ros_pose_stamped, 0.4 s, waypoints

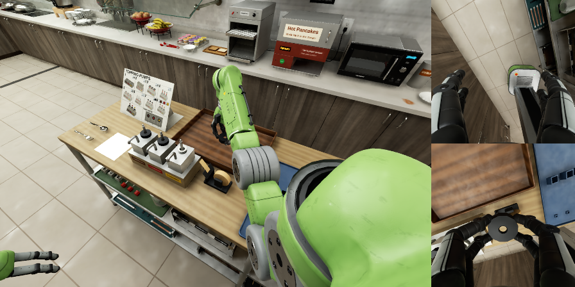R 546 -408 261, -1 -1 -100, -99 -12 1, 33, tips 19 -25 145, 18 25 145, -18 25 146, -18 -25 146. L 470 318 189, 0 0 -100, 0 -100 0, 126, tips 18 74 147, 18 -74 147, -18 -74 147, -18 74 147. Base. Head -35 45. Camera 101 -48 796, 58 -41 -71, -57 -82 0
right_pose: {position: {x: 0.5455, y: -0.4081, z: 0.2608}, orientation: {x: 0.749, y: -0.663, z: -0.001, w: 0.004}}
right_gripper: {position: 0.0334}
right_thumb: {thumb_x: 0.0187, thumb_y: -0.0247, thumb_z: 0.1454}
right_index: {index_x: 0.0184, index_y: 0.0247, index_z: 0.1454}
right_middle: {middle_x: -0.0184, middle_y: 0.0251, middle_z: 0.1456}
right_ring: {ring_x: -0.0184, ring_y: -0.0254, ring_z: 0.1456}
left_pose: {position: {x: 0.4695, y: 0.3175, z: 0.1894}, orientation: {x: -1.000, y: 0.000, z: 0.000, w: 0.002}}
left_gripper: {position: 0.1261}
left_thumb: {thumb_x: 0.0184, thumb_y: 0.0740, thumb_z: 0.1466}
left_index: {index_x: 0.0184, index_y: -0.0741, index_z: 0.1465}
left_middle: {middle_x: -0.0184, middle_y: -0.0741, middle_z: 0.1465}
left_ring: {ring_x: -0.0184, ring_y: 0.0741, ring_z: 0.1465}
base: {forward: 0.0000, left: 0.0000, turn_left: 0.000}
head: {pan: -0.611, tilt: 0.785}

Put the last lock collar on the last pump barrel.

right_pose: {position: {x: 0.6240, y: -0.3191, z: 0.2602}, orientation: {x: 0.922, y: -0.388, z: 0.002, w: 0.000}}
right_gripper: {position: 0.0186}
right_thumb: {thumb_x: 0.0181, thumb_y: -0.0047, thumb_z: 0.1375}
right_index: {index_x: 0.0184, index_y: -0.0053, index_z: 0.1326}
right_middle: {middle_x: -0.0184, middle_y: -0.0066, middle_z: 0.1320}
right_ring: {ring_x: -0.0184, ring_y: 0.0065, ring_z: 0.1323}
left_pose: {position: {x: 0.4697, y: 0.3179, z: 0.1892}, orientation: {x: -1.000, y: 0.000, z: 0.001, w: 0.001}}
base: {forward: -0.0001, left: 0.0000, turn_left: 0.000}
